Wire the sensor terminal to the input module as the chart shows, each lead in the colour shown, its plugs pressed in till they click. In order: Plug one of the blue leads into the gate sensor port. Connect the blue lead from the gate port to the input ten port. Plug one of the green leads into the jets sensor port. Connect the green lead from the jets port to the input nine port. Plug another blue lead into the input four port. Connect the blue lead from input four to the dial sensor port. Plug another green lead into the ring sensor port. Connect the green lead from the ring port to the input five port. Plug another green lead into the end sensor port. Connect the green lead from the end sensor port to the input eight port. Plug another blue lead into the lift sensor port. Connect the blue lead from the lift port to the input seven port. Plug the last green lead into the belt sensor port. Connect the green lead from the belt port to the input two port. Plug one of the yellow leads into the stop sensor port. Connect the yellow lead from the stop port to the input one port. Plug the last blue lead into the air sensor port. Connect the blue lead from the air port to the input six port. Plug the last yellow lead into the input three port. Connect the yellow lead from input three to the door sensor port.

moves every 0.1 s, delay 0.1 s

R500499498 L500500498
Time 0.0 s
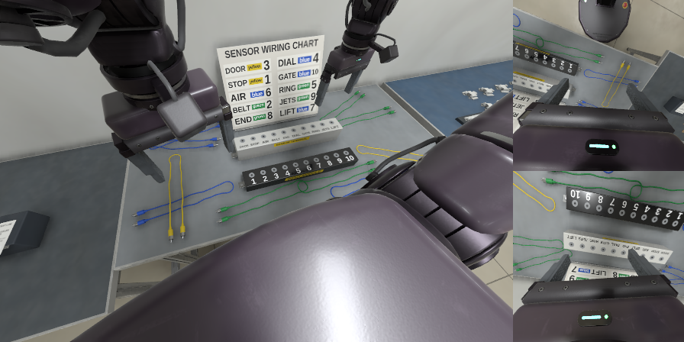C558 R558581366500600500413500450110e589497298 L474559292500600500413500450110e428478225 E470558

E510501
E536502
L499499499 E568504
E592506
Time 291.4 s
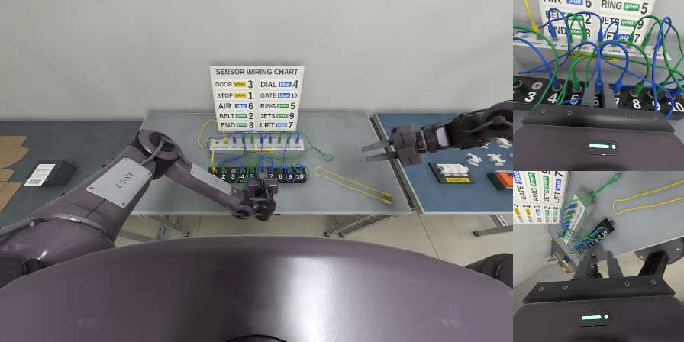C560 R589616332435573522553564445029e630548241 L506660343501542591600500499013e439579306 E500560

L500499498
L495499507
L492499513
L494499510
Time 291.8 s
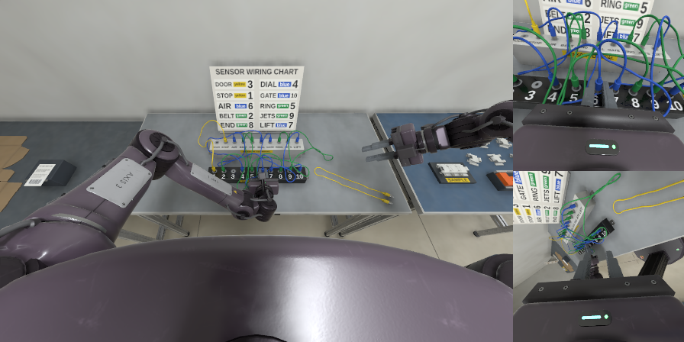C560 R589616332435573522553564445029e629548241 L505660344500542591600500500013e439579306 E500560

L498500503
L499501499
L499503499
L499506499
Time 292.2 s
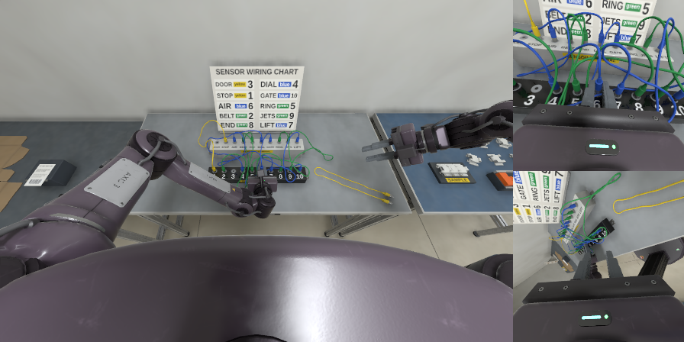C560 R589616332435573522553565445029e630548242 L505660346501542591600500500013e438579306 E500560

L499507499
L499509498
L499510498
L499511497
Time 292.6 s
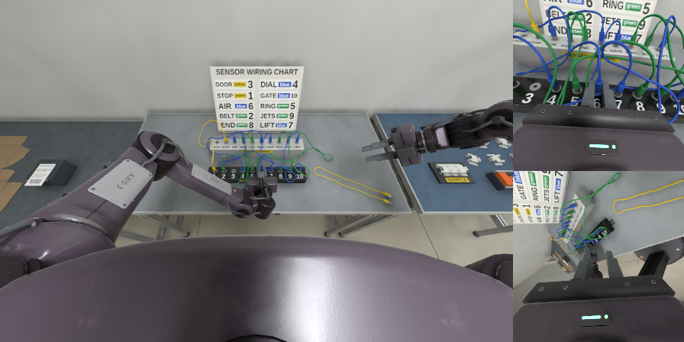C560 R589616333435573522553564445029e630548242 L505662347500540591600499500013e439580307 E500560

L499509496
L499511496
hold
L499506498
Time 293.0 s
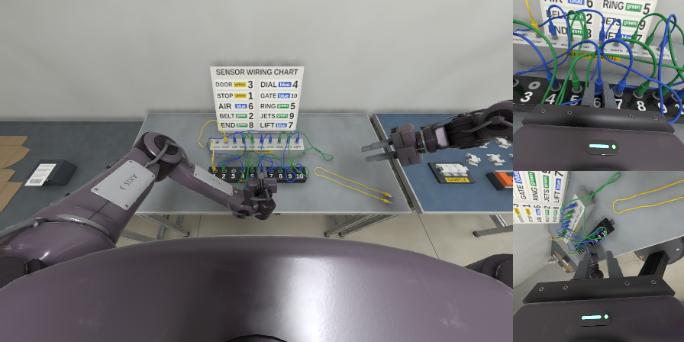C560 R589616333435573522553565445029e630548243 L505662347500539592600499500013e441581307 E500560

L499502499
L499501499
hold
hold
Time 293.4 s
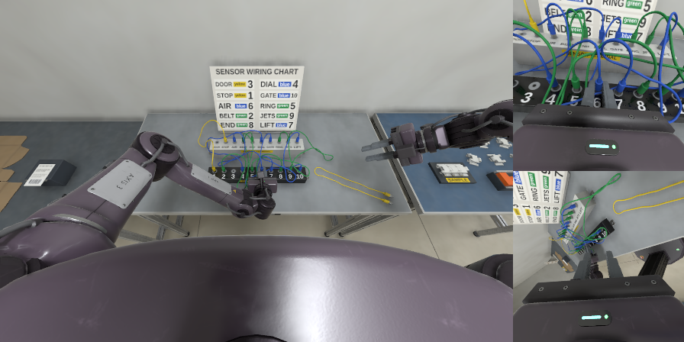C560 R589616332435573522553564445029e630548242 L505662346500541591600500500013e439580306 E500560

hold
L499501499499500500515
hold
hold
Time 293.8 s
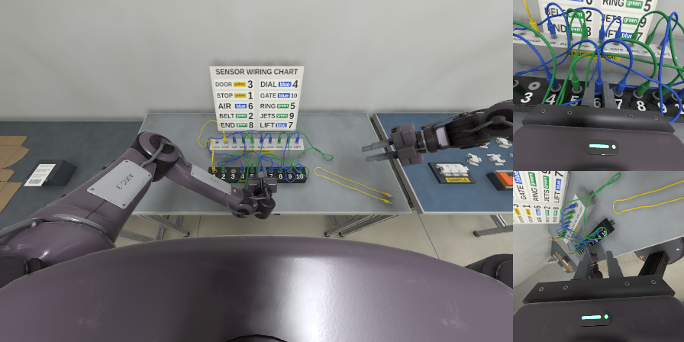C560 R589616332435573522553564445029e630548242 L505662346500542591600500500013e438581306 E500560

hold
hold
L499499498
R500499498501499499500 L499497496
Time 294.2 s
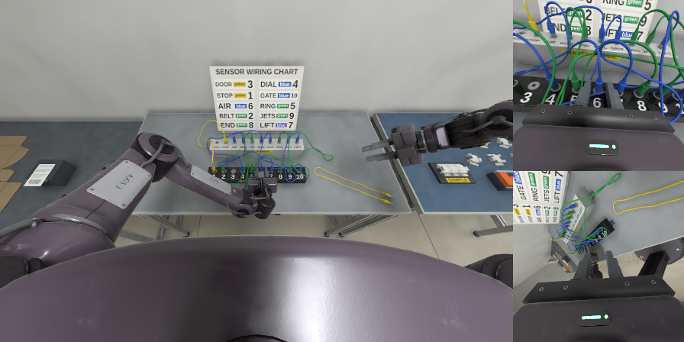C560 R589616332435573522553564445029e630548241 L505662346500542591600500500028e438581305 E500560

R508499496502495494500 L499490486
R517499495504490488500 L498480476
R520503494505486484500 L496466480
R520509494505483483500 L492456491500500499500
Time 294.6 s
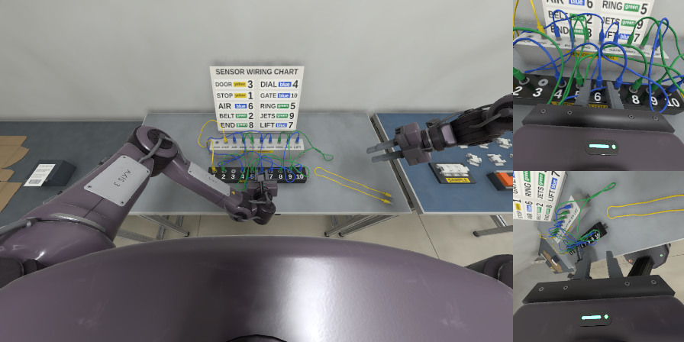C560 R594616331442579519566559455029e630548242 L505656339501543590600500499028e438577307 E500560

R520512494504482483500 L485453501498501496500
R519513494503482482500 L477455508497501493500
R518513494503481483500 L471459512495501490500
R517513494502481484500 L469464513493501488500
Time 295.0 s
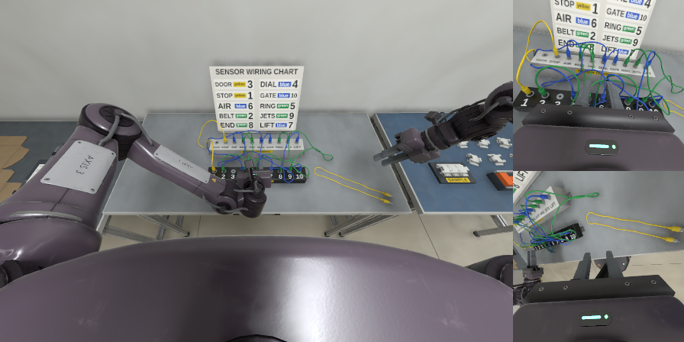C560 R604623328463592509591538483029e629549248 L496634341507547588599490498028e417563307 E500560

R515512494500484486500 L470470512494501488500e427517455
R513510495499486488500 L471477510494502489500e436524446
R513510495499486490500 L472480510494502489500e447518444
R513511496499486490500e498499511 L470483509493501489500e460508450
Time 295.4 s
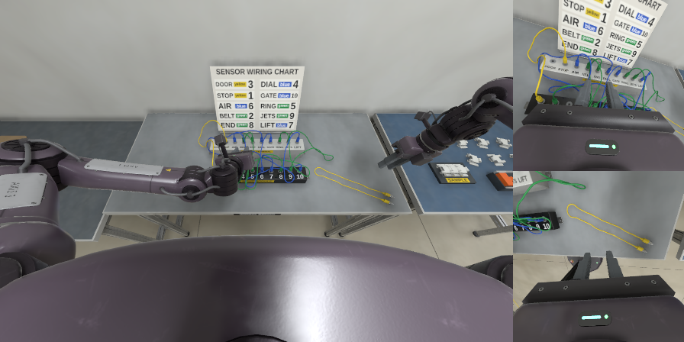C560 R611627327478598503598522503029e629550252 L485624346516553583597475498028e394568291 E500560

R514512496499486489500 L467485508492501488500
R514511496498485489500 L464486508490501487500
R516514495496483488500 L458486506487501486500
R518516495495480487500 L452487504485500484500
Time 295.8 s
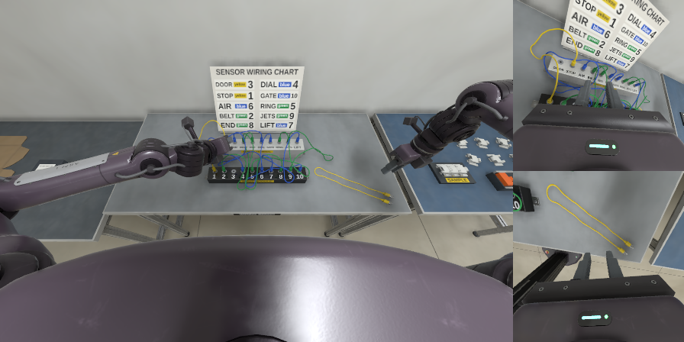C560 R617633325494600496596507526029e628550256 L471618350528560575590457501028e378567272 E500560

R518516495494479487500e495495520 L449489501483500483500
R519517494493480487500e494496520 L449491498481500482500
R519518494492480487500e492498522 L449493494480499483500
R519519494490480488500e491498524 L449497489480499485500
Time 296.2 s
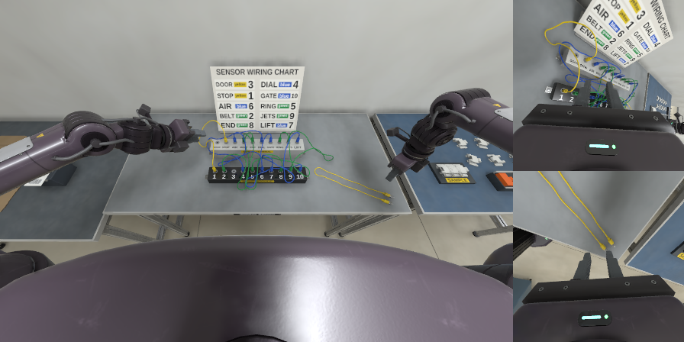C560 R627641323516598487584493555029e626549263 L448613351544569557576437517028e370555255 E500560

R519520495489480489500e489498525 L450500485480499486500
R521520494489480489500e488504524 L451502481480499486500
R521522494488481489500e485507527 L453503477480499488500
R520525493487483490500e483512527 L455506473481500490500
